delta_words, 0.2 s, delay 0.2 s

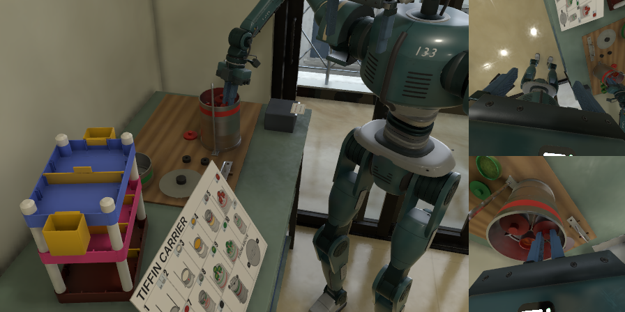R -27 729 1293, -20 96 -21, 75 1 -67, 14. L 235 329 835, 0 100 0, -66 0 75, 110. Base. Camera 916, 0 60 80, 100 1 0

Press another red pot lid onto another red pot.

R left 1 down 9 near 3 tipnear 2 tipleft 2 close 14 L right 0 B500500500
